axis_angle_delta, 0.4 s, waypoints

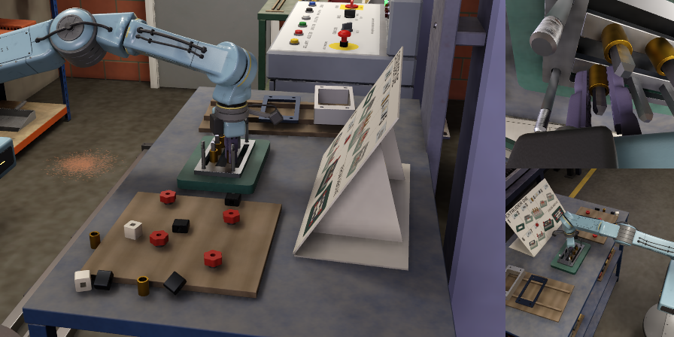R 763 67 49, -1 0 -100, -49 87 1, 16. Base. Camera 1021 -1163 615, -16 89 -43, 98 17 0

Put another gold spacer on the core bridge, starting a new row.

rotation: -0.21 -0.58 0.79 0.1; gripper: 3.1
base: 0.0 0.0 0.0
